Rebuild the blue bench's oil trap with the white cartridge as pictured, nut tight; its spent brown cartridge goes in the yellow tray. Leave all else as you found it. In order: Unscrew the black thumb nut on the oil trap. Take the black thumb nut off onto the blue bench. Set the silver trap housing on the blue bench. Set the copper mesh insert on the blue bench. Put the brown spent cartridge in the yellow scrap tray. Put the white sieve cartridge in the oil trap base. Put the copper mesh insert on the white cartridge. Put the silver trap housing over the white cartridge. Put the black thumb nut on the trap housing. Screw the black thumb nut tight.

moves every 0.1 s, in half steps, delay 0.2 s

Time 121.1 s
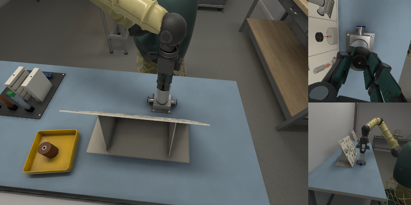C557 R517623353500600500531500595037e415536410

R501500502500462500500e484524484
R501500502500420500500e472544468
R499502498500398500500e470552465
R500500500500390500500e473554465
R501500502500388500500
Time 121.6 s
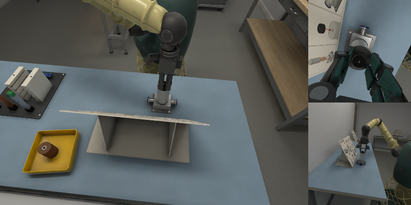C557 R516623353500600500482500598037e410544405

R502500499500390500500e481546470
R502500499501392502500
R500500500501394502500e486542473
R502500503502392499500
R501500502502392499500e489540478
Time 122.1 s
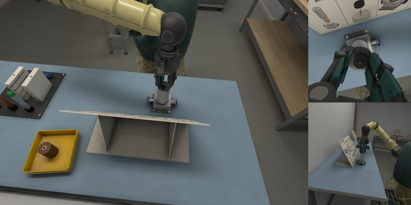C557 R516623353500600500406500535037e405556397

R500500500500392500500
R500500500500392500500e490536480
R501500502500392500500
R502502499500394500500e496530481
R501500502500396500500
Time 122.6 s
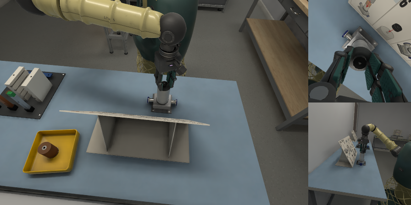C557 R516623353501600500421501438037e402566392

R501500502500396500500e497528485
R501500502500398500500
R500500500500398500500e501526484
R500500500500398500500
R500500500500398500500e500526486
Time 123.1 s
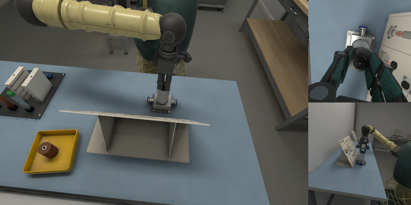C557 R516623353501600500497500400037e401573388

R503500500500398500500
R503500500500406500500
R501498502500446500500e500512493
R501498502500482500500
hold
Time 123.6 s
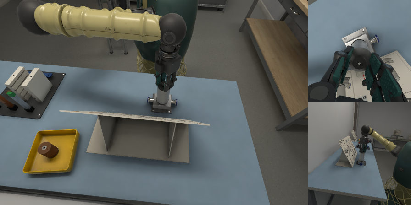C557 R516623353501600500578500437037e401578385

hold
R501500502500502500477
hold
hold
hold
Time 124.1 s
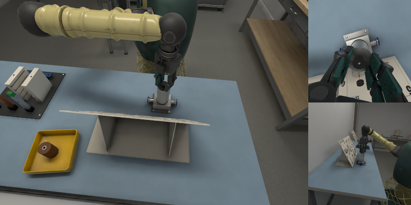C557 R516623353501600500578500438029e401578385

R501498502500508500500
R501498502498546501500
R501498502498584501500e503482508
R501498502500600500500
R501498502500602500500
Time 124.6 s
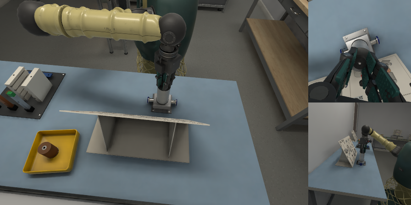C557 R516623353500600500561500421022e401576386

R501498502500604500500e504476512
R501498502500604500500
R501498502500602500500e505476514
R501498502500604500500
R501498502500604500500e505474514
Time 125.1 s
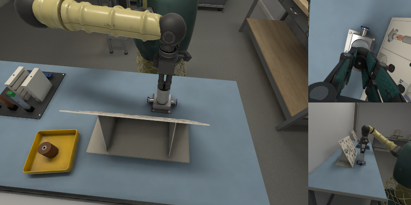C557 R516623353501600500461500408022e402570390

R501498502500606500500
R501498502500608500500e507470517
R501498502498608501500
R501498502498608501500e510468517
R501498502500608500500
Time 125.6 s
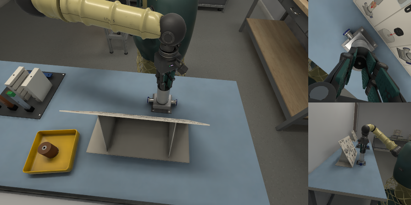C557 R516623353501600500401501484022e404561395

R501498502500608500500e512462521
R501498502500610500500
R501498502500610500500e516458526
R501498502500610500500e519458526
R501498502498614501500e524454530
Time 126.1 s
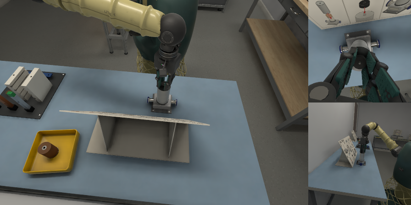C557 R516624353501600500434500575022e407551401

R501498502498614501500
R501496502500606500500e529448533
R500496500500588500500
R500496500500550500500
hold
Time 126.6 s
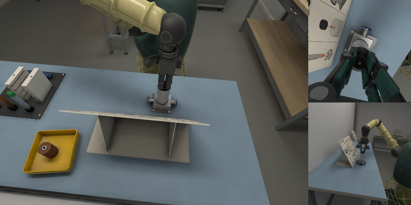C557 R516624353501600500518500598022e413538409

hold
R500496500500502500528
hold
hold
R501500502
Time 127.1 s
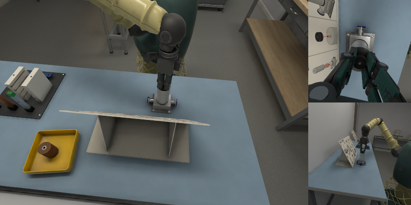C557 R516623353501600500531500595036e414537410

R501500502
R501484502
R501464502
R501440502e500490517
R502426499e501488519
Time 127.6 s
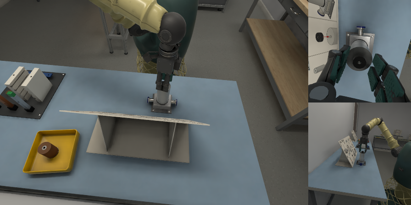C557 R516621353501600500531500595050e414536412

R502428499e503486518
R501442502e503488515
R501466502e504494509
R502488499e504498502
Re502498499
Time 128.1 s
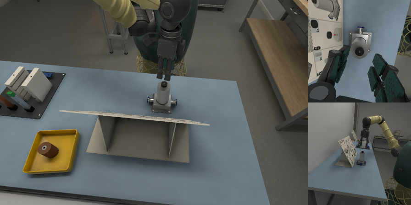C557 R516604354501600500531500595050e414533416

hold
hold
hold
hold
hold
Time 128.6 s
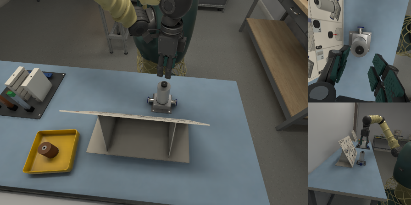C557 R516603353501600500531500595050e414533416

hold
hold
hold
hold
hold
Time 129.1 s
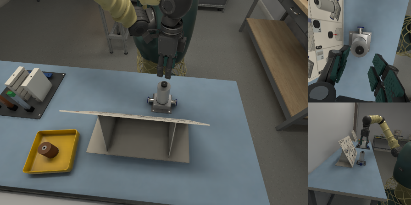C557 R516603353501600500531500595050e415533416

done
